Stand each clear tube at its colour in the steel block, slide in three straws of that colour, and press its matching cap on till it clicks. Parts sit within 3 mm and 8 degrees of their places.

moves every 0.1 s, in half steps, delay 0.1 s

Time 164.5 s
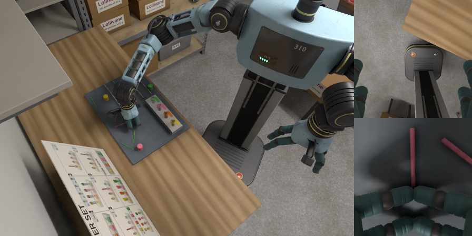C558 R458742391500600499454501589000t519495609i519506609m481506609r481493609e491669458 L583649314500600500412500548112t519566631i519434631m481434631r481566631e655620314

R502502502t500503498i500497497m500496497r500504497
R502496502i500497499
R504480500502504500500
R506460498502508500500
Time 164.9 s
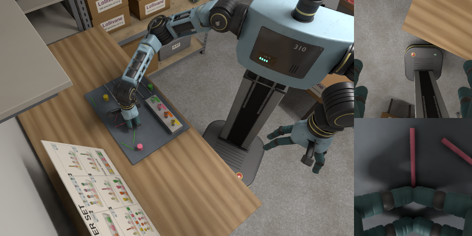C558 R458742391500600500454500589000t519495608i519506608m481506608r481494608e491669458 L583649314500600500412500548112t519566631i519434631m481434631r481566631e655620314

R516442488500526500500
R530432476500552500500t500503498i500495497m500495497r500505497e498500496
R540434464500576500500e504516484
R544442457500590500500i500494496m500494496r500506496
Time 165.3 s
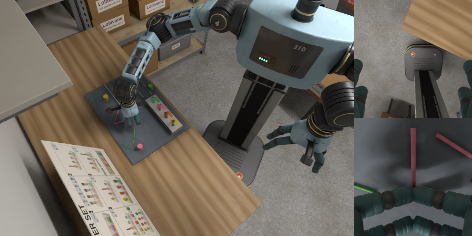C558 R460733389500600500472500596000t519496608i519506608m481506608r481494608e491668458 L583649315500600500412500548112t519566631i519434631m481434631r481566631e655620314

R541452456500596500500t500504497r500507495
R535458456500598500500i500493495m500493495r500508495
R530462458496596498500
R524466462488596498500t500505496i500492494m500492494r500508494e518534474
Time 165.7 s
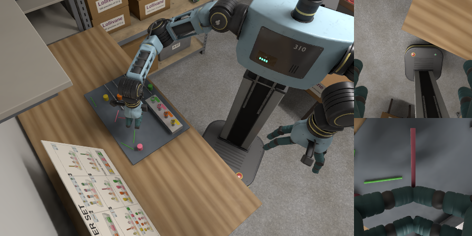C558 R467725381500600500526500597000t519496608i519506608m481506608r481495608e492672453 L583649314500600500412500548112t519566631i519434631m481434631r481566631e655620314

R518466470480594496500e524534492
R514462476472592492500t500506495i500491493m500491493r500509493e528534508
R510460486466590488500e534534522
R508456494460586486500t500507495i500490492m500490492r500510492e544536531
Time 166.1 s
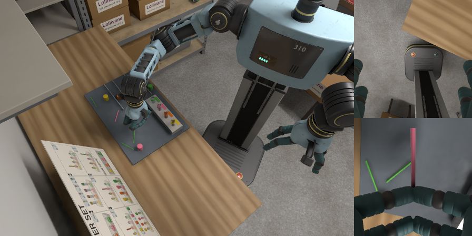C558 R469719376500599488572509569000t519496608i519505608m481505608r481495608e496678454 L583649314500600500412500548112t519566631i519434631m481434631r481566631e655620314

R508454504454582483500e558542539
R508452514450578479500t500507494i500489491m500489491r500511491
R512452526442572473500
R518452538436564471500t500508494i500488490m500488490r500512490
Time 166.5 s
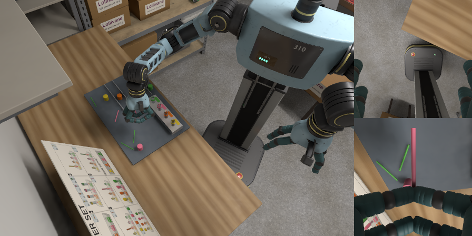C558 R470711375498593462596512525000t519496608i519505608m481505608r481495608e508685461 L583649314500600500412500548112t519566631i519434631m481434631r481566631e655620314

R533452554426548473500
R549454567418530481500e693550544
R563460577410514491500
R569468583406506499500
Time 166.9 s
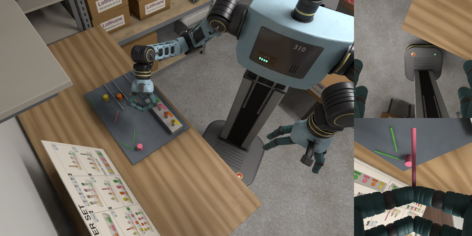C558 R476702383497568427600500496000t519496608i519505609m481505608r481495608e537694469 L583649314500600500412500548112t519566631i519434631m481434631r481566631e655620314

R565480585406504505500
R557492583408504507500t500505495i500491492m500491493r500509493e658496458
R543502570418504507500t500503497i500494495m500494496r500506496
R527508550438502507500
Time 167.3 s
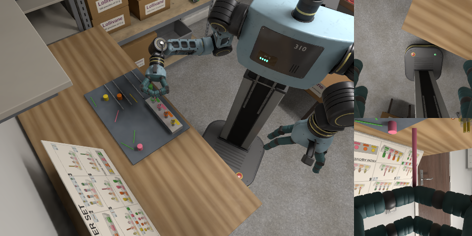C558 R487698396494523403600499494000t519496608i519506609m481505608r481495608e566694465 L583649314500600500412500548112t519566631i519434631m481434631r481566631e655620314

R514512530460500504500t500504498i500494496m500495497
R506516514i500494496m500494496
R502514506t500504497i500493495m500493495r500507495
R502508502t500505497i500492494
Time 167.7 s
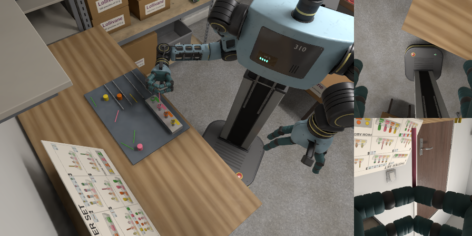C558 R489700401494501400600500494000t519496609i519506609m481506609r481495609e569694462 L583649314500600500412500548112t519566631i519434631m481434631r481566631e655620314

Rt500505496i500491493m500492494r500508494
Rm500491493r500509493
Rt500506496i500490492
Rt500506495m500490492r500510492
Rt500507495i500489491
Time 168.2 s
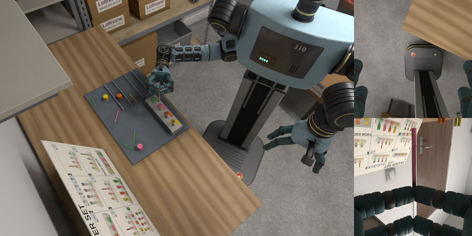C558 R489701401494500400600500494000t519496608i519506609m481505609r481495609e569694462 L583649314500600500412500548112t519566631i519434631m481434631r481566631e655620314

Ri500489490m500489491r500511491
R500500502t500507494i500488490
Rt500508494i500487489m500488490r500512490
hold
Rt500508493i500486488m500488489r500513489
Rt500509493m500487489
Ri500485487m500487488r500514488
Rt500509492i500485486m500486487
R500500502t500510492r500514487
R500502506i500484485m500485487
R498504510t500510491i500484484m500485486r500515486
R498508512
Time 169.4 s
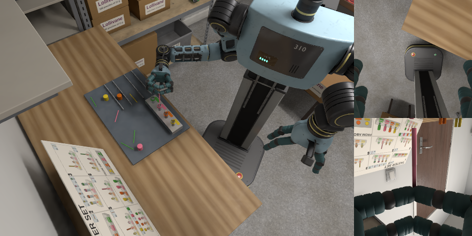C558 R489701401494500400600500494000t519496608i519506609m481505608r481495608e568695462 L583649314500600500412500548112t519566631i519434631m481434631r481566631e655620314

R498510508
R498512504
R500512500
R502514498
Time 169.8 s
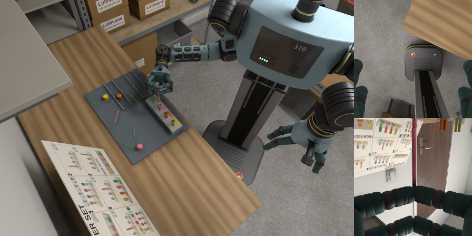C558 R488703402494500400600500494000t519496608i519506609m481505608r481495608e567695462 L583649314500600500412500548112t519566631i519434631m481434631r481566631e655620314

R502514498
R502514500
R500514500
R500514502
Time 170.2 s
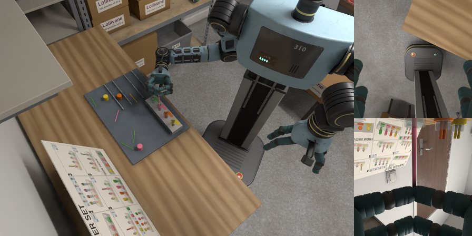C558 R488706402494500400600500494000t519496608i519506609m481505608r481495608e567695461 L583649314500600500412500548112t519566631i519434631m481434631r481566631e655620314

R500514502
R502514502
R502514502
R500514502
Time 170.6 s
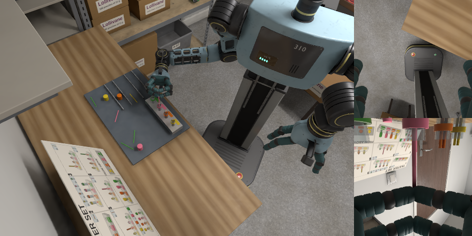C558 R488708402494500400600500494000t519496608i519506609m481505608r481495608e567695461 L583649314500600500412500548112t519566631i519434631m481434631r481566631e655620314

R500514502
R500512502
R500514502
R500514502
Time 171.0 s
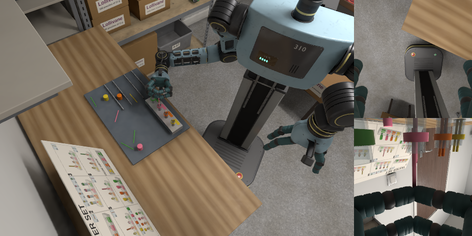C558 R488711402494500400600500494000t519496608i519506609m481505608r481495608e566695461 L583649314500600500412500548112t519566631i519434631m481434631r481566631e655620314

R500514502
R502514502
R502514502
R502512502
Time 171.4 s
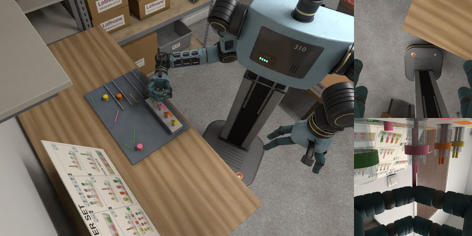C558 R488713402494500400600500494000t519496608i519506609m481505608r481495608e566696461 L583649314500600500412500548112t519566631i519434631m481434631r481566631e655620314

R500508502
hold
R502502502
hold
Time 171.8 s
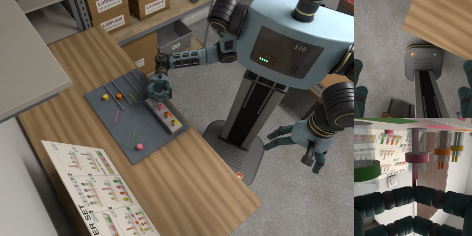C558 R488715402494500400600500494000t519496608i519506609m481505608r481495608e566696461 L583649314500600500412500548112t519566631i519434631m481434631r481566631e655620314

R502500502
hold
Rt500509493i500485487m500487489r500513489
Rt500503498i500493495m500494496r500506496
Rt500496501i500503500m500504501r500496501
Rt500490500i500509499m500510500r500489500
Rt500489500i500511499r500490500
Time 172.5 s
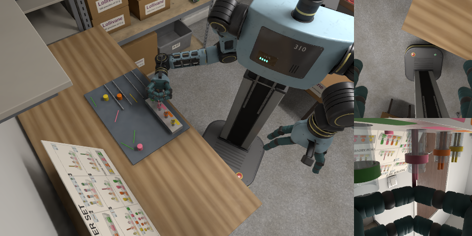C558 R488715402494500400600500494000t519494609i519506609m481507609r481493609e566696461 L583649314500600500412500548112t519566631i519434631m481434631r481566631e655620314

Rt500491500i500509500m500507500
Rt500496500i500504500
hold
Rm500501500
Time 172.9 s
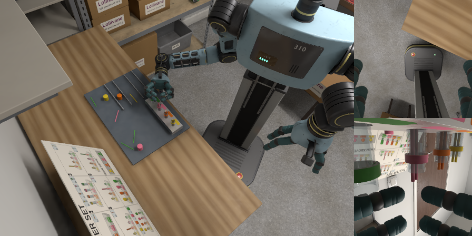C558 R488715402494500400600500494015t519484609i519516609m481515609r481485609e566696461 L583649314500600500412500548112t519566631i519434631m481434631r481566631e655620314

R502496502
R502490502
R502488502
R500490502
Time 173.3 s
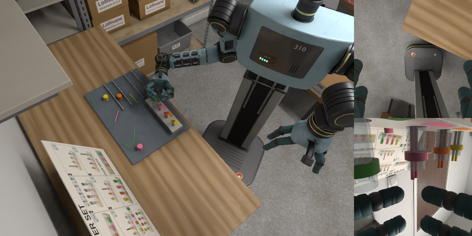C558 R488713402494500400600500494015t519484609i519516609m481516609r481484609e566696461 L583649314500600500412500548112t519566631i519434631m481434631r481566631e655620314

hold
R500496502498500500500
hold
hold
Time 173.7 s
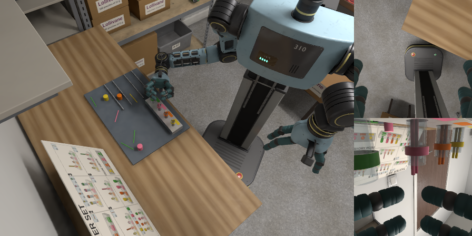C558 R488713402494500400600500494015t519484609i519516609m481516609r481484609e566696461 L583649314500600500412500548112t519566631i519434631m481434631r481566631e655620314

hold
R502490500
R500482500502500500500
R490476496512502500500
R476476490528502498500e484496518
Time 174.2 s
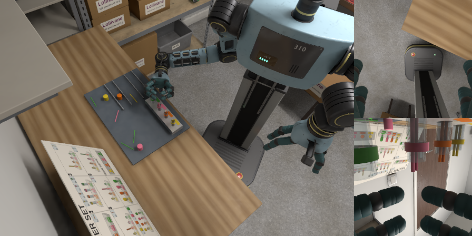C558 R488711402494501400600500494015t519484609i519516609m481516609r481484609e566695462 L583649314500600500412500548112t519566631i519434631m481434631r481566631e655620314

R450480479554500495500e450496539
R426486469576500493500e403494555
R406494461592502491500e353488560
R394504459600504491500e313476546
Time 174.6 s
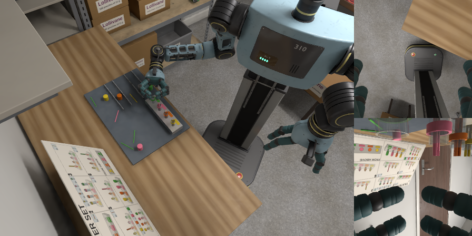C558 R479709398495532405600498495015t519484609i519516609m481516609r481484609e552695469 L583649314500600500412500548112t519566631i519434631m481434631r481566631e655620314

R387514457604504493500e284460518
R384524459604506495500e270442483
R384536461604506497500e275424449
R386546465604508497500e295410412
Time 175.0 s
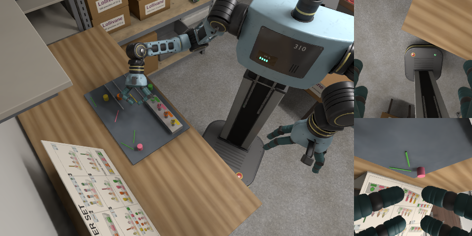C558 R461714391499578438600496493015t519484609i519516609m481516609r481484609e516687469 L583649314500600500412500548112t519566631i519434631m481434631r481566631e655620314

R394558475598508499500e335414386
R404566487588508499500e382432367
R428568497564506501500
R454566501540504502500
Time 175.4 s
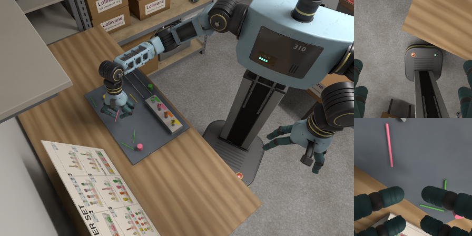C558 R444726386501599487599497489015t519484609i519516609m481516609r481484609e493676449 L582649314500600500412500548112t519566631i519434631m481434631r481566631e655620314

R478554502520502504500
R492540502
R500522500
R502510500
